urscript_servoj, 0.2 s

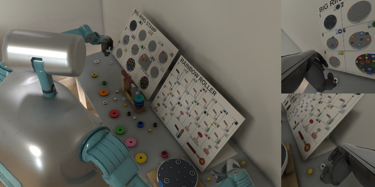R joints 13 35 21 83 63 -78 -27, 458 -446 822, -6 31 -95, 98 18 0, 12, tips 17 28 106, 17 67 107, 6 43 74. L joints 66 45 -62 61 56 -44 49, 669 383 876, 13 -28 -95, -91 -42 0, 12, tips 18 -28 107, 17 -66 107, 6 -44 75. Torso joints 311. Base. Camera -254 -628 1975, 53 45 -72, 66 -75 1
servoj([0.2297, 0.6052, 0.3731, 1.4438, 1.0978, -1.3535, -0.4645]) # right
rq_move(222) # right
set_thumb([0.017, 0.028, 0.106]) # right
set_index([0.017, 0.067, 0.107]) # right
set_middle([0.006, 0.043, 0.074]) # right
servoj([1.1445, 0.7861, -1.0865, 1.0605, 0.9712, -0.7744, 0.8550]) # left
rq_move(223) # left
set_thumb([0.018, -0.028, 0.107]) # left
set_index([0.017, -0.066, 0.107]) # left
set_middle([0.006, -0.044, 0.075]) # left
set_torso([0.311])
set_base([0.000, 0.000, 0.0000])

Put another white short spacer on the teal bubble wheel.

servoj([0.2287, 0.6019, 0.3696, 1.4435, 1.0920, -1.3450, -0.4654]) # right
rq_move(222) # left
set_thumb([0.018, -0.028, 0.106]) # left
set_index([0.017, -0.067, 0.107]) # left
set_base([0.000, 0.000, 0.0001])
